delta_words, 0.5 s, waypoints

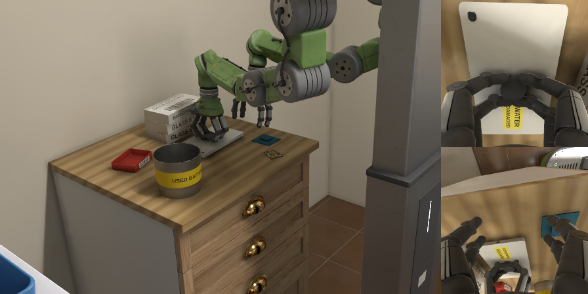R 63 689 1730, -16 98 -14, 65 0 -76, 103, tips 18 -60 147, 18 59 147, -18 59 147, -18 -59 147. L -78 722 1639, -6 100 -6, -77 0 63, 11, tips 19 11 129, 18 -16 128, -18 -9 125, -18 4 125. Base. Camera 1628, -2 41 91, 100 6 0

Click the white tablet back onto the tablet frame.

R near 2 tipaway 0 open 1t500500500i500500500m500500500r500500500 L left 1 down 7 near 1 tipaway 0 close 11t500479481i500534471m500526479r500474478
